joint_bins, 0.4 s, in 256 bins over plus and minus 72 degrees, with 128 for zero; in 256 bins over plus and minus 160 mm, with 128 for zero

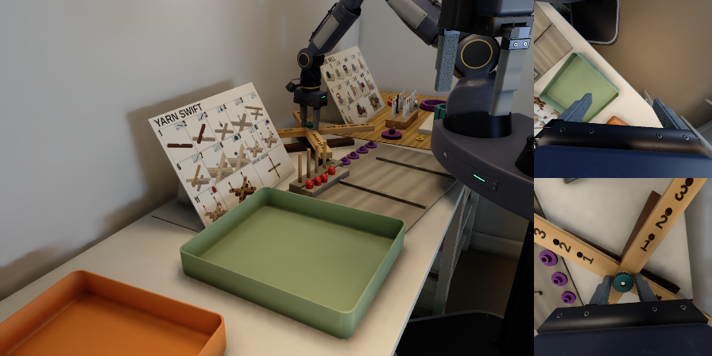R joints 27 43 -28 84 8 42 94, 399 -545 86, 1 1 -100, 57 -82 0, 43. L joints 3 8 0 87 -20 84 -1, 419 324 405, 0 0 -100, 0 100 0, 110. Torso joints 594. Base. Camera 749 803 540, -13 -90 -42, -99 16 -3

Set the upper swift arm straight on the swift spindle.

122 119 120 134 130 132 143 120 128 128 128 128 128 128 128 255 128 128 128 128
